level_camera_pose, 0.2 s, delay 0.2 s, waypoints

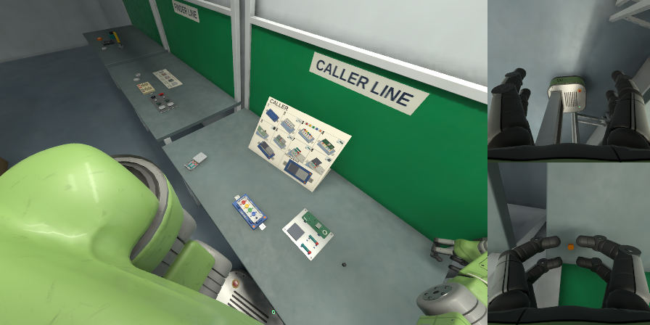R 714 703 118, 4 100 5, -75 0 66, 21, tips 18 -18 131, 18 18 131, -18 19 131, -18 -18 131. L -494 649 260, 0 100 0, 61 0 79, 126, tips 18 74 147, 18 -74 147, -18 -74 147, -18 74 147. Base. Camera 746, 0 78 62, 100 0 0
R678676280504600505425500566021t500500500i500500500m500500500r500500500 L377662315500600500561500579126t500500500i500500500m500500500r500500500 B500500500

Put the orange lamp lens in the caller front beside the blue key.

R679677280505600505424500566021 L376663315500600500561500579126
